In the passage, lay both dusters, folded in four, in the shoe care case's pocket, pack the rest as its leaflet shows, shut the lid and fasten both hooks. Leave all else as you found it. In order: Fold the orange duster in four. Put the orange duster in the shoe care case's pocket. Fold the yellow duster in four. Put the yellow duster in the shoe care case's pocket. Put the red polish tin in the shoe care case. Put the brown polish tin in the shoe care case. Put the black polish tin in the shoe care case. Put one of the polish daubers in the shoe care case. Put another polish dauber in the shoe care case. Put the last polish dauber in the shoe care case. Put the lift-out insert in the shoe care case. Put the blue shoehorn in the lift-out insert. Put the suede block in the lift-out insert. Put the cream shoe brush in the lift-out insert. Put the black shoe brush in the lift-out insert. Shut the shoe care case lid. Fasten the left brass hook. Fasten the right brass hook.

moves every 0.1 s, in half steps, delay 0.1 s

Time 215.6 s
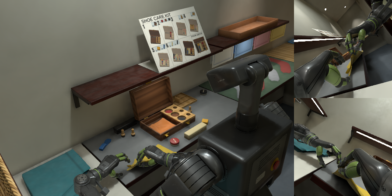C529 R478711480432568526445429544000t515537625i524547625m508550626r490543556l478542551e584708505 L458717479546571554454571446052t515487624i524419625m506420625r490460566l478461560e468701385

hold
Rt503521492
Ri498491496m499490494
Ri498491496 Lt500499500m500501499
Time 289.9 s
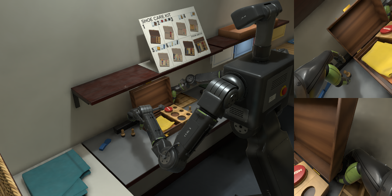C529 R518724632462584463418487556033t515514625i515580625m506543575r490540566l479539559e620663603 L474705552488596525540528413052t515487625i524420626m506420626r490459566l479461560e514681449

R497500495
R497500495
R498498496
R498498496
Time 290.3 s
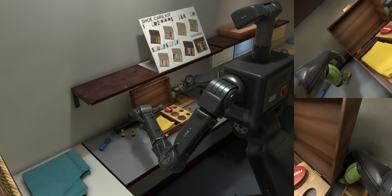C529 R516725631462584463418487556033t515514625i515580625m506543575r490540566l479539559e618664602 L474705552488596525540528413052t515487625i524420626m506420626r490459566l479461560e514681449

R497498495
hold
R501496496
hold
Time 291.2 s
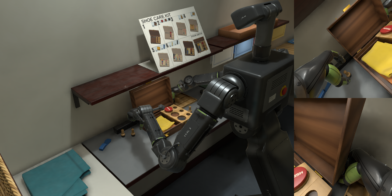C529 R515725630462584463418487556034t515513625i515580625m506543575r490540566l479539559e617664602 L474705552488596525540528413052t515487625i524420626m506420626r490459566l479461560e514681449

Ri500495500
Rt501505500i500495500
Ri499500500
Rt501500500i500499500
Rt501506499i501494499m500500498r500500499l500500499
Rt501511498i501488498m500500497r500500497l500500498
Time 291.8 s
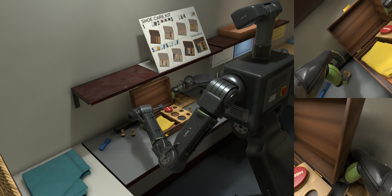C529 R515725630461584463418487556027t515518625i515576626m506543575r490540566l479539559e617664602 L474705552488596525540528413052t515487625i524420626m506420626r490459566l479461560e514681449

Rt501515497i501485497m500500497l501500497
Ri501489498m500500497r500500497
Rt502511498i501491498m500500497r500500497l501501497
Rt502507499m500500497r500500497
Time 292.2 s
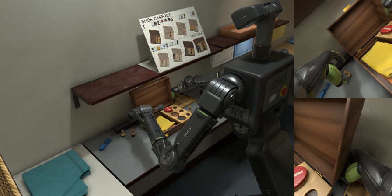C529 R516725630462584463418487556010t514528622i516563623m506543571r490540563l479539557e617664602 L474705552488596525540528413052t515487625i524420626m506420626r490459566l479461560e514681449

Rt502501501i500501501m500500497r500500497l500500498
Rt502502500i500501501m500500497r500501498l500501498
Rt502505500i500499501r500501498
Rt503508499i500495499m500501498l500501499
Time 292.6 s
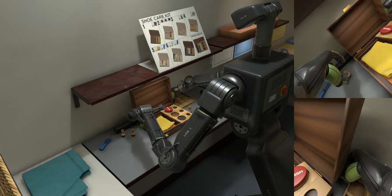C529 R516725630461584463418487556007t513530623i517560623m506543567r490540560l479540553e617664602 L474705552488596525540528413052t515487625i524420626m506420626r490459566l479461560e514681449

Rt503509498i500494498m500501498r500501498l500501499
Rt503510498i501493498
Rt503509498i501494499m500501499l500501499
R502496497m500501499r500501499l500500499
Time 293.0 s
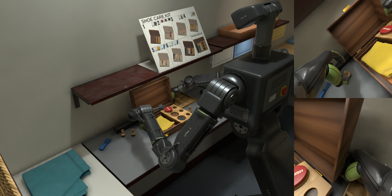C529 R516725630461584463418487556000t514536622i517553622m507544564r490541558l478542552e618664602 L474705552488596525540528413052t515487625i524420626m506420626r490459566l479461560e514681449

Rt502507498i500497499
R501496498t502506499i500497499m500500499r500501499
Rt502506499
hold
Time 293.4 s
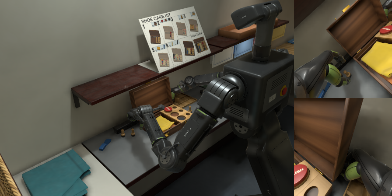C529 R516726630461584463418487556000t514539622i517551622m507545563r490542557l478542551e618664602 L474705552488596525540528413052t515487625i524420626m506420626r490459566l479461560e514681449

Rt502507498i500496499r499501499
Rt502504499i500499500m500500499r499501498l500501499
Rt501497501i499505502r500501499
Rm500500502r500499501l501499501
Rt502501501i500501501m500499504r500499503l501498503
Rt503508498i501494498r500499503
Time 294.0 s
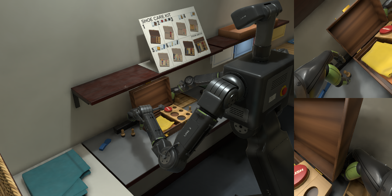C529 R516725630461584463418487556000t513536623i516555624m507545564r490543556l478541551e618664602 L474705552488596525540528413052t515487625i524420626m506420626r490459566l479461560e514681449

Rt503511497i502490497m500500501r500500501l500500501
Rt503511497i501492497m500501498r500501499l500501499
Rt502506498i500498499m500500497r500501497l500501498
Rt502499501i499504502m500500497
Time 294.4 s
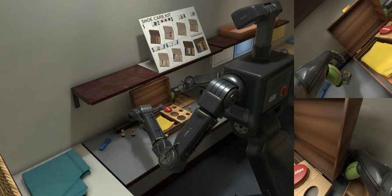C529 R516726630461584463418487556000t513539623i517550623m507545564r490543558l478541552e618664602 L474705552488596525540528413052t515487625i524420626m506420626r490459566l479461560e514681449

Rm500500501r500499500l501500500
Rm500500503r500499502l501499502
Rt503507498i501495498m500499504r500499503l501499503
Rt503513496i502489496m500500501r500500501l500500501
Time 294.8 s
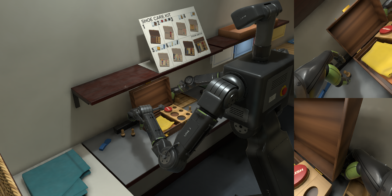C529 R516725630461584463418487556000t513537624i517554625m507544565r490542558l479541553e618664602 L474705552488596525540528413052t515487625i524420626m506420626r490459566l479461560e514681449

Rt503513496i502490496m500500498r500501499l500501499
Rt503508498i501496499m500500497r500501497l500501498
Rt502500500i499503501m500500497l500501498
Rm500500501r499500500l501500500
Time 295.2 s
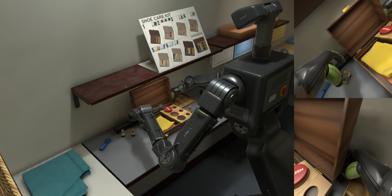C529 R516726630461584463418487556000t513540623i518550624m507544564r490543557l478542552e618664602 L474705552488596525540528413052t515487625i524420626m506420626r490459566l479461560e514681449

Rt502500500i499503501r500499502
R503494500t502494501i499509501m500499504r500498503l501499503
R504494501t502486501i498517501m500500504r500498506l500499503
R507494501t502484501i499518501m499500508r500499504l500498506
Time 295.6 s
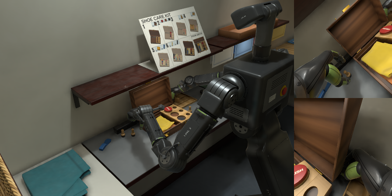C529 R516725630461584463418487556001t513535624i516557625m507544567r490541559l479541553e618664602 L474705552488596525540528413052t515487625i524420626m506420626r490459566l479461560e514681449

R509496502t501487500i499512500
R512496504t501494500m500500505r500500502l500499504
R513494506r500500502
R512494504t500501500r500500502
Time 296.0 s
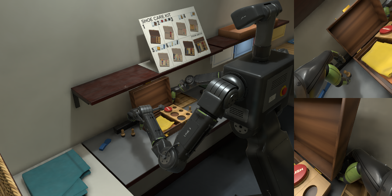C529 R517724631461584463418487556023t515520624i515572625m506544574r490540564l478539559e619664602 L474705552488596525540528413052t515487625i524420626m506420626r490459566l479461560e514681449

R510494503t500501500r500500502
R512492504
R513492506
R513490503
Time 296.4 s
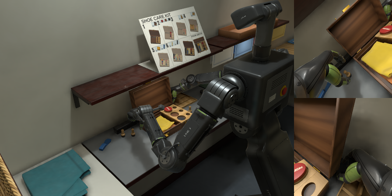C529 R519724632462584463418487556022t515521624i515573625m507544574r490540566l478539560e621664603 L474705552488596525540528413052t515487625i524420626m506420626r490459566l479461560e514681449

R513486503502500501500
R515482504503500500500
R516480505
R515478504503500500500
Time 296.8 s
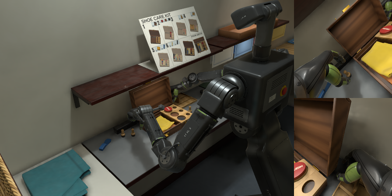C529 R522721633462585464418487556022t515521624i515573625m507544574r490540566l478539560e625663606 L474705552488596525540528413052t515487625i524420626m506420626r490459566l479461560e514681449

R516478505
R517480504
R522480505500502500500
R528478507499504502500
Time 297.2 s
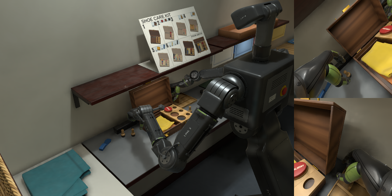C529 R525717635462586465418486556022t515521624i515573625m507544574r490540566l478539560e630660608 L474705552488596525540528413052t515487625i524420626m506420626r490459566l479461560e514681449

R532478508496506505500
R532480508495506503500
R529480508496504502500
R523482506496504502500
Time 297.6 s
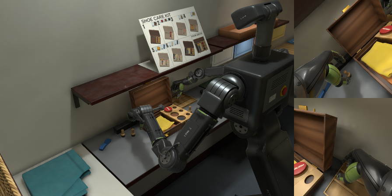C529 R531713637458584465421486560022t515521624i515573625m507544574r490540566l478539560e638659611 L474705552488596525540528413052t515487625i524420626m506420626r490459566l479461560e514681449

R516488502
R507492501
hold
hold
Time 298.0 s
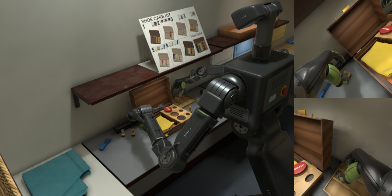C529 R534711638457583464422486561022t515521624i515573625m507544574r490540566l478539560e641658611 L474705552488596525540528413052t515487625i524420626m506420626r490459566l479461560e514681449

L506488499506500502500t500495500i499505500m500505500
L513478500511500506500t500499500i499502500m500502500
L518468499517498508500t500494499i499504499m500503499r500500499l500500499
L523458500522498510500t500496500i500506500m500505500r500500501l500500501
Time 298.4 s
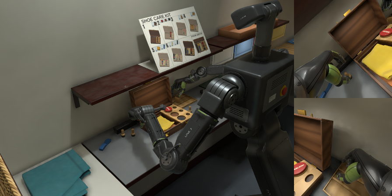C529 R534711638457583464422486561022t515521624i515573625m507544574r490540566l478539560e641658611 L475702553486594530539534414047t515485625i523423626m506423625r490459566l479461559e515682448

L526454500524498512500t500495500r500500501l500500501
L527454504524498512500t500496500i500505500m500505500
L528458507521498512500t499496500i500503500m500504500
L530460511521498512500t500499500m500501500l500500499
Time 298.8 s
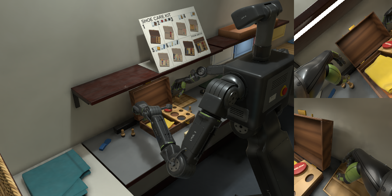C529 R534711638457583464422486561022t515521624i515573625m507544574r490540566l478539560e641658611 L481692554478586546537552423035t515479624i523429626m506428625r490460566l479461560e522685444

L530462514521496512500t500494499i500504499m500503499r500500499l500500498
L530462517520496511500t500499500i500501500m500501500l500500499
L532462518521498509500t500495499i500502499m500503499
L532464515520498511500t500501500i500499500m500500501l500500501
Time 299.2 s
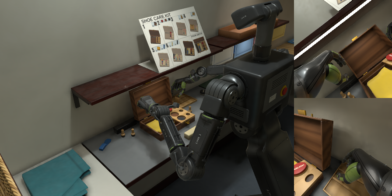C529 R534711638457583464422486561022t515521624i515573625m507544574r490540566l478539560e641658611 L487684558470575559534566433029t515476624i523432625m506431625r490460566l479461559e531691446

L524472512514498508500r500500501
L518480509511498506500
L509488505
L503494500503500500500
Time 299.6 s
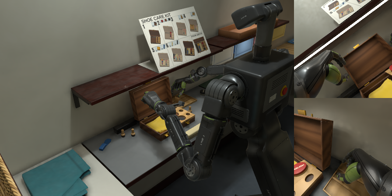C529 R534711638457583464422486561022t515521624i515573625m507544574r490540566l478539560e641658611 L491678561465567565531574441029t515476624i523431625m506431626r490460566l478461560e539695450

hold
hold
L505498507
L510496516502498501500
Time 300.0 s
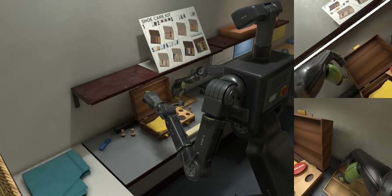C529 R534711638457583464422486561022t515521624i515573625m507544574r490540566l478539560e641658611 L491678561465567566531574441030t515476624i523431625m506431626r490460566l478461560e539696450

L513494528502494501500
L517492537502492501500
L519492541502492501500
L517492539502492501500e525512556
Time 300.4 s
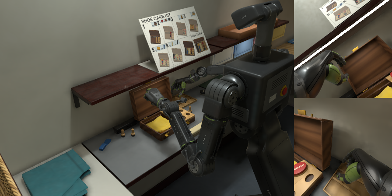C529 R534711638457583464422486561022t515521624i515573625m507544574r490540566l478539560e641658611 L494677568462566565533575443030t515476624i523431625m506431626r490460566l478461560e544699459

Re498494503 L517492539502492501500e515506548
L517490539503492502500e512502546
L517490539503492502500e512502546
L517492539502492501500e511500544
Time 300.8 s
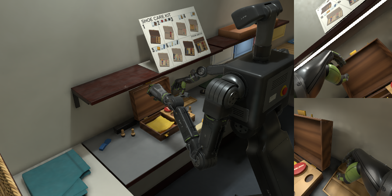C529 R534710638457583464422486561022t515521624i515573625m507544574r490540566l478539560e641657612 L497675577457564563536577447030t515476624i523431625m506431626r490460566l478461560e549701470

L517490539502494501500e509498543
L517490539503494502500e510498542
L516492538503492502500e509496540
L515490535502492501500e507494539
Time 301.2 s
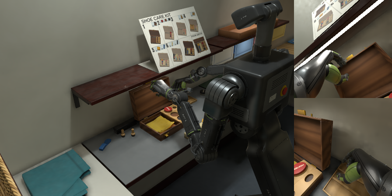C529 R534711638457583464422486561022t515521624i515573625m507544574r490540566l478539560e641657612 L500674586453563562538578450030t515476624i523431625m506431626r490460566l478461560e552700479

L513492528502494501500e503494531
L511494519502496501500e499498520
L505496507
L500496500
